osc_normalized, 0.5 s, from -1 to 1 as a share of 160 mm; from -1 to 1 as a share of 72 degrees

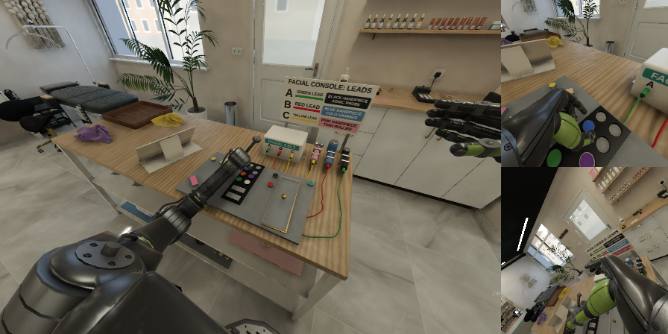R 430 -95 461, -2 99 -10, 99 3 10, 96, tips 15 -12 123, 21 106 124, 4 106 125, -13 107 122, -28 104 102. L 624 373 54, 50 -17 -85, -32 -95 0, 21, tips 15 -22 124, 16 -72 125, 7 -44 74, -10 -40 63, -22 -40 58. Base. Camera 97 43 570, 66 38 -65, 50 -87 0

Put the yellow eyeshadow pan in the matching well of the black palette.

[-0.001, 0.001, 0.000, 0.000, 0.000, 0.000, -1.00, 0.000, 0.000, 0.000, 0.000, 0.000, 0.000, 0.000, 0.000, 0.000, 0.000, 0.000, 0.000, 0.000, 0.000, 0.000, -0.054, 0.533, 0.099, 0.000, 0.000, 0.000, 0.49, 0.000, 0.000, 0.000, 0.000, 0.000, 0.000, 0.000, 0.000, 0.000, 0.000, 0.001, 0.022, 0.003, 0.005, 0.013, 0.000, 0.000, 0.000]
